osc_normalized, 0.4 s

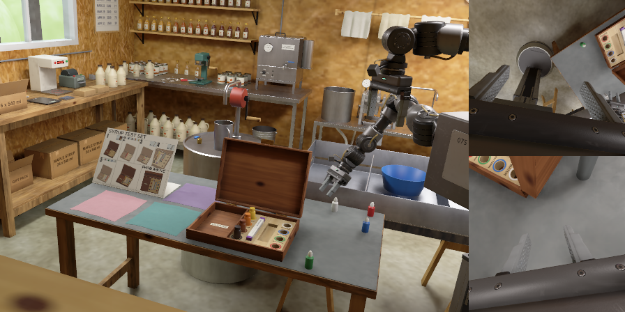R 171 -670 140, 62 -2 -79, -1 -100 1, 52. L 451 -69 654, 0 0 -100, 0 -100 0, 110. Base. Camera 1311 874 924, -38 -87 -32, -92 38 6

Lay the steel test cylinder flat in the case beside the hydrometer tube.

[0.219, -0.370, -0.054, -0.009, -0.295, -0.097, 0.01, 0.000, 0.000, 0.000, 0.000, 0.000, 0.000, -1.00, 0.000, 0.000, 0.000]
